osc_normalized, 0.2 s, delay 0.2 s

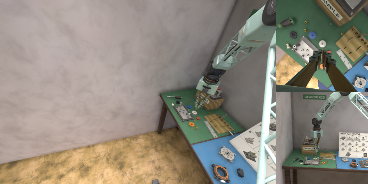R 847 159 947, 1 -1 -100, -16 -99 1, 4. Camera 53 255 1598, 66 41 -63, 53 -85 0

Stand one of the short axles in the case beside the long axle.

[-0.090, 0.186, -0.095, 0.000, 0.000, 0.000, 1.00]
